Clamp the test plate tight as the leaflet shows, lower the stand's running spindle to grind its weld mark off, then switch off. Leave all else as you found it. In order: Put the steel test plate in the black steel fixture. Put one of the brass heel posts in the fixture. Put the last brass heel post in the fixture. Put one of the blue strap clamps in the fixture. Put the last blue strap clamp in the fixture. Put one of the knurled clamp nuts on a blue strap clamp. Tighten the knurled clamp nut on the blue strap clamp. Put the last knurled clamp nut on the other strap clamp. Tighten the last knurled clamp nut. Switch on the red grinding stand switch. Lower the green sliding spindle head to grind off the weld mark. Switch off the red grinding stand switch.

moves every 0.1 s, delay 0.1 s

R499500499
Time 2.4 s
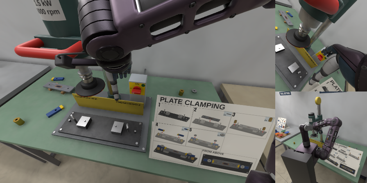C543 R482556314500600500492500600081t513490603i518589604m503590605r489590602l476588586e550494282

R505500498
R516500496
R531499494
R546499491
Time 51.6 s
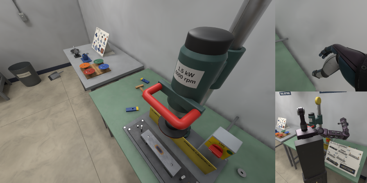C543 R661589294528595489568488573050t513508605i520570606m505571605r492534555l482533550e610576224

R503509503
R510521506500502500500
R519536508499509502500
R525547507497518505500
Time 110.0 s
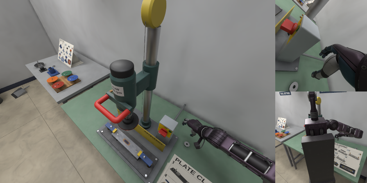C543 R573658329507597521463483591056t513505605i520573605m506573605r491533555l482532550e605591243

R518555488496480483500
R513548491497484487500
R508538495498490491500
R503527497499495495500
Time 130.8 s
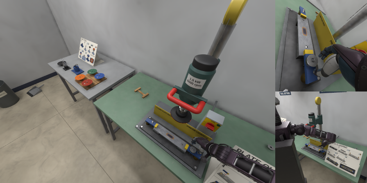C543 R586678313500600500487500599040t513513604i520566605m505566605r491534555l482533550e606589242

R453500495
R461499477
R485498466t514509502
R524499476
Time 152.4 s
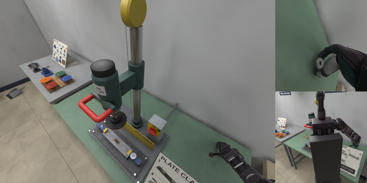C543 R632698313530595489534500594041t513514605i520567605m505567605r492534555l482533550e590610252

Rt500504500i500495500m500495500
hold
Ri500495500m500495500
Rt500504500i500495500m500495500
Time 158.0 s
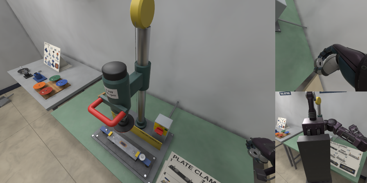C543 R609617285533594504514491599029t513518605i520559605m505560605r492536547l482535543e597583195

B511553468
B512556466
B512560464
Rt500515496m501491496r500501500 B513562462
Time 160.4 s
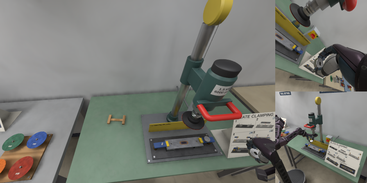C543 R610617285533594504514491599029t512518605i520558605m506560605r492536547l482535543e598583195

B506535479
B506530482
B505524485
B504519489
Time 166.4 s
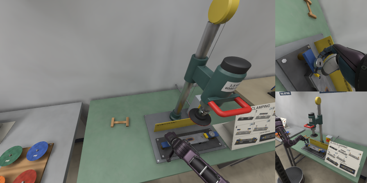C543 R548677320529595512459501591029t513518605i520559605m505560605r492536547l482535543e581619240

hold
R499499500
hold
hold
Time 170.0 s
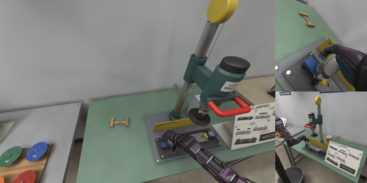C543 R542677320500600500459500591045t510508604i520566605m505566605r492533556l482533550e586615246

R542501497t502503500
R543502522t500501500
R523502538m497488499
R489501529i497491500m499493499
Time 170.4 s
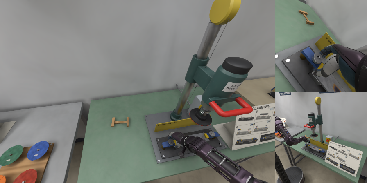C543 R556677320500600500458500591044t513513604i521571605m506569605r492533556l482533550e595608244

R457499503m500498500
R454498477i500499500m500501500
R478498462t509504501
R512499471t509509501i500501500
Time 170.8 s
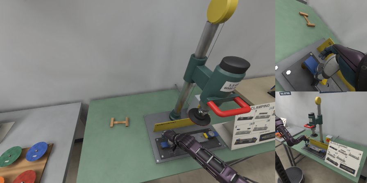C543 R542677320500600500459500591044t509509604i520565605m505566605r492533556l482533550e586614246

R542501496t502502500i500501500
R543501522
R523502538m496489500
R488502529i497490500m498492500
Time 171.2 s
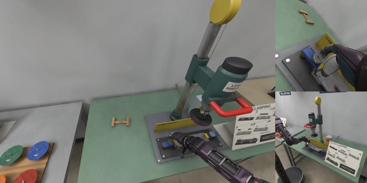C543 R556678321500600500458500591045t513513604i521571605m506569605r492533556l482533550e595607244

R457499503i499497500m500498500
R455498477i500499500
R478498461
R512498470t508509501m500501500
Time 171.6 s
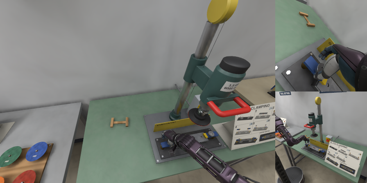C543 R542678320500600500458500591044t510508604i520565605m505565605r492533556l482533550e587614247

R542500497t502503500i500501500
R543501523t500501500
R524502539m497489499
R489502529i497490500m498493499
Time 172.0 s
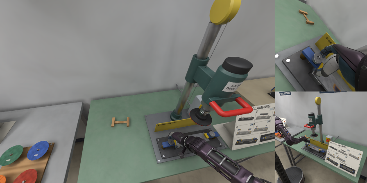C543 R556678321500600500458500591044t513513604i521571605m506569606r492533556l482533550e596607245

R457500503i500497500m499498500
R454498477
R477497462m500501500
R512499471t508509501i500501500
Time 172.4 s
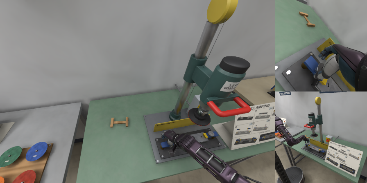C543 R542678320500600500459500591044t510509604i520565605m505566605r492533556l482533550e587614247

R542501496t502502500
R543501522
R523502538t499499500m497488499
R490501529i497490500m499492499
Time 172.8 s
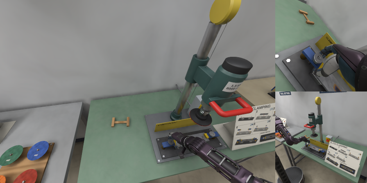C543 R556678320500600500458500591045t513513604i521571605m506569605r492533556l482533550e596607245

R457500503i499497500m500498500
R455498477
R478498462t508505500m500501500
R513499471t507508500m500501500
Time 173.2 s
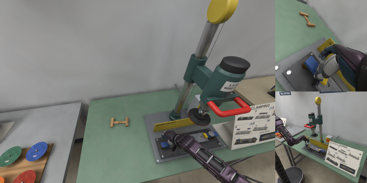C543 R542678319500600500459500591044t510508604i519565605m505565605r492533556l482533550e587613247

R542501497t502503500
R543501523t500501500
R523502539m496489499
R490501529i498491500m498492499
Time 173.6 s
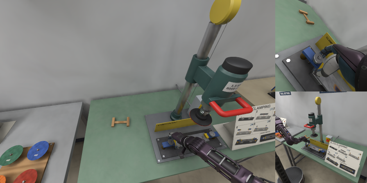C543 R556678320501600500458500591044t513513604i521570605m506569605r492533556l482533550e596607245

R458499503i500498500m499498500
R455498477
R477498462t509504501m500501500
R512499471t508508501
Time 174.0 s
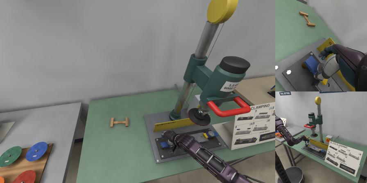C543 R542678320500600500459500591044t509509604i520566605m505565605r492533556l482533550e588613248

R542501497t502502500
R542501517
R520502521t499500500m496489499
R497501512i496490500m499491499
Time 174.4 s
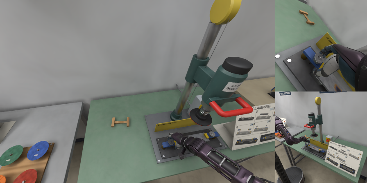C543 R555678319500600500458500591046t513513604i522574605m506569605r492533556l482533550e596606245

R489499504i498493499m500498500
Ri500498500
Ri501500500m500501500
hold
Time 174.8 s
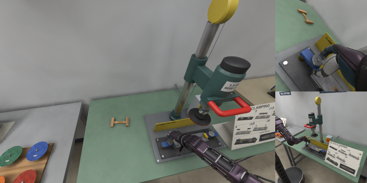C543 R551678321500600500459500591040t513513605i520565605m505565605r492533556l482533550e593608248

Ri500501500m500501500
hold
R500501500
hold
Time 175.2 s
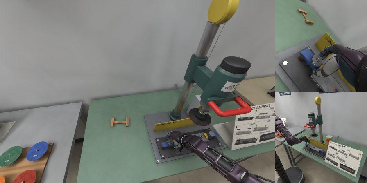C543 R551678321500600500459500591041t513513605i520566605m505566605r492533556l482533550e593608247

hold
hold
R503499504
R506499509
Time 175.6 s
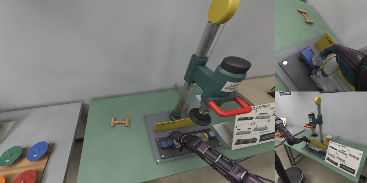C543 R552678321500600500459500591041t513513605i520566605m505566605r492533556l482533550e593608247

R504499515
R495499516
R473500500
R456500481
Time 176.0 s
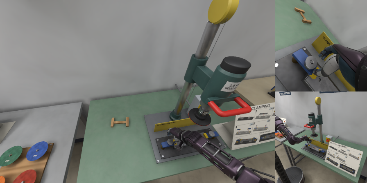C543 R552678326500600500459500591041t512513605i520566605m505566605r492533556l482533550e592608251

R469499466
R496498464t513509501
R531500485
R547501512t501501500
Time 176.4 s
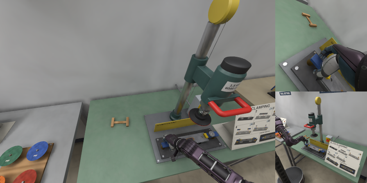C543 R546678315500600500459500591042t513512604i520566605m505567605r492533556l482533550e591612244

R534501534
R506502536i497492500m498488499
R468500514m500497500
R450498487i500499500
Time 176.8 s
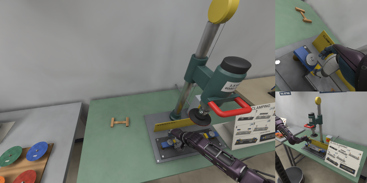C543 R552679326500600500459500591041t513512604i520567605m505565605r492533556l482533550e592607250

R468498467m500501500
R496498463t512510501
R532500485t503505500
R547501513t500501500
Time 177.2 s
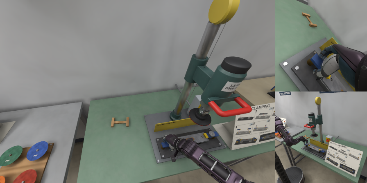C543 R546678314500600500459500591041t513512604i520566605m506567605r492533556l482533550e591612244

R534501535
R505502536i497492500m497488499
R468500514m499497500
R450499486m500499500
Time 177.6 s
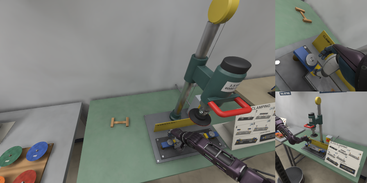C543 R552679326500600500459500591041t513513604i520566605m505565605r492533556l482533550e592607251

R468498466m500501500e496509478
R497497464t513509501
R532499485t504504500m500501500
R547501513
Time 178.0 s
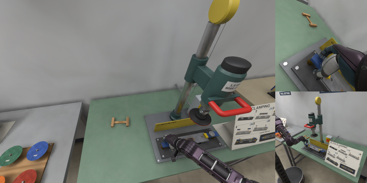C543 R546678315500600500459500591042t513512604i520566605m505567605r492533556l482533550e592611245

R534501535t499500500m498495499
R509502540i497496500m496487499
R471501515i498495500m499496500
R452499487i499499500m500499500
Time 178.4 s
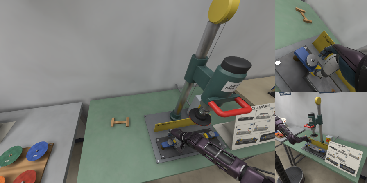C543 R552679326500600500458500591041t513512604i521566605m505566605r492533556l482533550e593606251

R467497466m500501500
R493497461t516505502
R530499484t508506501
R547501511t502502500
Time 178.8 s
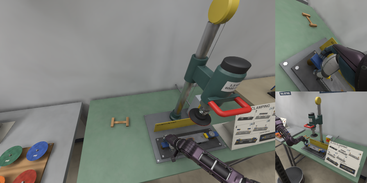C543 R546678315500600500459500591042t512512604i520566606m505567605r492533556l482533550e592610245

R532501523m498495500
R508502520499500498500i498497500m495486499
R487503506499488500500t499499500i497491499m499495499
R482501498500474500500
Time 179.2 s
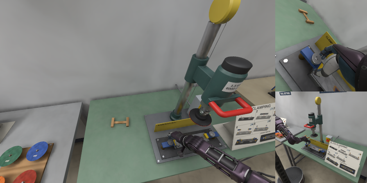C543 R552679320500600499456501590041t513513604i520567606m506566605r492533556l482533550e595605248

R487499496500468500500i500499500m500501500
R495499498500469500500t500504500i500501500m500496500
R501499501501481500500
Rt500505500i500501500m500496500
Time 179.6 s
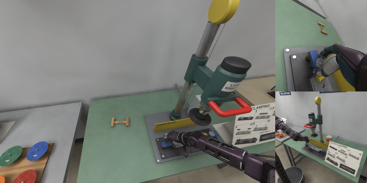C543 R549679320501600500423501563038t513514604i520566605m505563605r492533556l482533550e598598261

Rt500504500m500496500
Rt500504500m500501500
R499499499500499500500t500501500
Rt501510498i500495500m500494498r500500499l500500499
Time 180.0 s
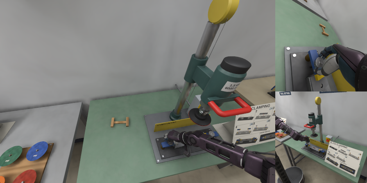C543 R549679320500600500421500562035t513518605i520567605m505563605r492533556l482533550e598596262

R499500500t502520494i499489498m500488496r500500497l500500498
R498500500500501500500t501517496i499491499m500489497l501500498
R498499500499504500500t500512497i500496499m500490498l501500498
R498499500500508500500t501515496i500495499m500489497r500500498l501500498
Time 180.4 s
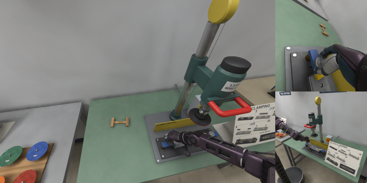C543 R549679320500600500421500562029t513520604i520561605m505562605r492533553l482533548e598596263

R498500499500513500500t502519495i499494499m499488497r500500498
R498500499500517500500t503523493i499493499m499487496r500500498l500500498
R498499500500519500500t505526491i499492498m499485495r500500498l500500498
R498499501500520500500t507528490i498490498m499484494r500500498
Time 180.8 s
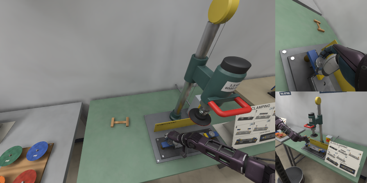C543 R548679320500600500435500576029t509520604i520560605m505562605r492533551l482533546e598599259

R498499501500520500500t509529489i498490498m499483494r500500498l500500498
R499499501501520500500t511530489r500501498l500501498
R499499501501520499500t513530489
R499499501500519499500
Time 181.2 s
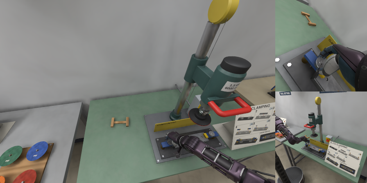C543 R548679320499600500458500591027t506520604i520560605m505561605r492534548l482534544e594606251

R499500501500513500500t515530489r499501499l500501499
hold
hold
hold
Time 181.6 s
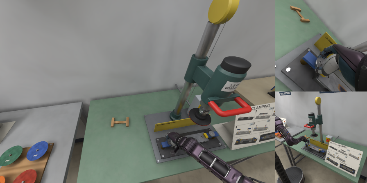C543 R548679320500600500472500596027t511520604i520559605m506562605r491535547l482535543e591611246

R500500501500502499500m499482493r500501499
R500500501500503499500
R501500501500504500500
R501500501500504500500t511530488r500501500
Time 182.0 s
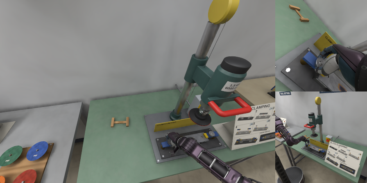C543 R548679320500600500474500596027t511520604i520559605m506562605r491535547l482535543e590611246

R500500501500504500500
R500500501500504500500
hold
hold
